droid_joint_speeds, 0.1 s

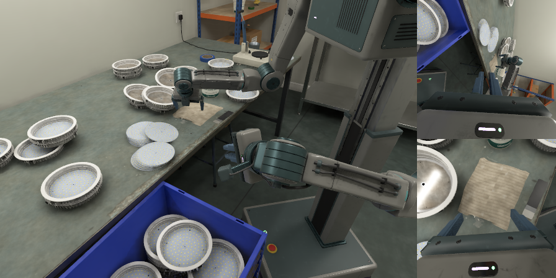R joints 11 8 86 -21 -104 -78, 501 -397 825, -14 -47 -87, -95 30 0, 110. L joints -3 22 115 75 -80 -151, 463 172 1003, 24 -83 -51, 10 -50 86, 12. Torso joints 880. Camera 607 657 1412, -15 -79 -59, -98 19 -1

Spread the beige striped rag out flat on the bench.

[-0.31, 0.00, 0.41, -0.10, 0.24, -0.61, 0.00, 0.00, 0.00, 0.00, 0.00, 0.00, 0.00, 0.89, 0.000]
